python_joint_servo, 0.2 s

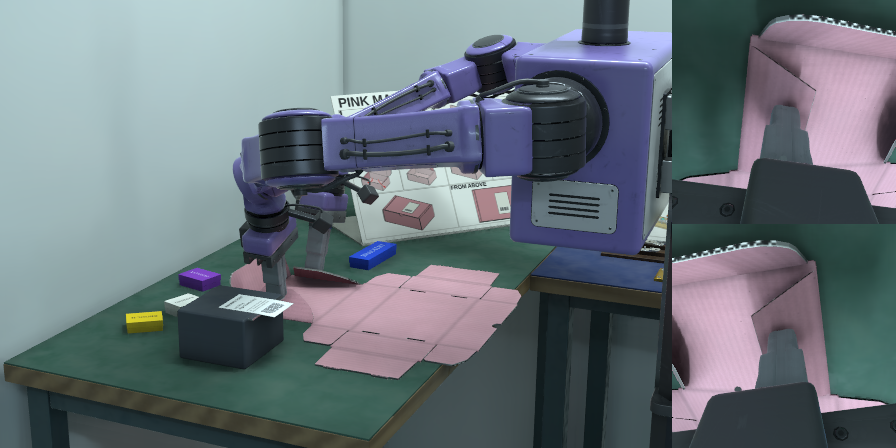R joints 88 38 72 91 -67 -67 71, 537 -109 39, 6 25 -97, -2 -97 -25, 0. L joints 87 26 73 85 -67 -68 75, 538 35 39, 5 -26 -97, -1 -97 26, 0. Torso joints 801. Base. Camera -235 1535 632, 39 -88 -28, -91 -40 -1
right.servo_j([1.537, 0.659, 1.261, 1.596, -1.169, -1.175, 1.241])
right.gripper.move(0.000)
left.servo_j([1.523, 0.454, 1.275, 1.488, -1.162, -1.180, 1.317])
left.gripper.move(0.000)
torso.move(0.801)
base.move(0.000, 0.000, 0.000)

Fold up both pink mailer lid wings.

right.servo_j([1.513, 0.629, 1.253, 1.569, -1.193, -1.145, 1.239])
left.servo_j([1.499, 0.424, 1.264, 1.457, -1.181, -1.150, 1.309])
